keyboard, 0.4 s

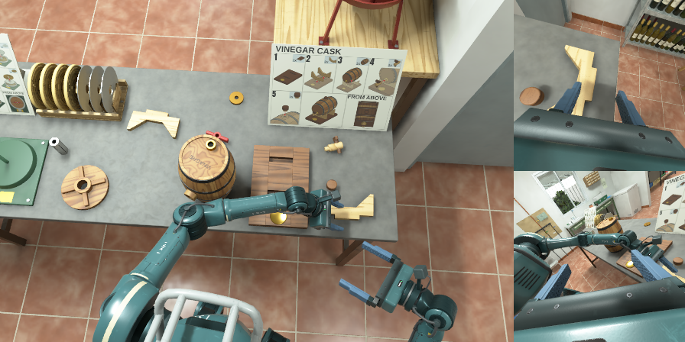R 239 1054 158, -82 20 54, 57 25 78, 110. L 257 1315 345, 71 71 -6, -8 0 -100, 64. Base. Camera 1377, 0 93 36, 100 0 0

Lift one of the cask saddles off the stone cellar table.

L> a6 f2 w10
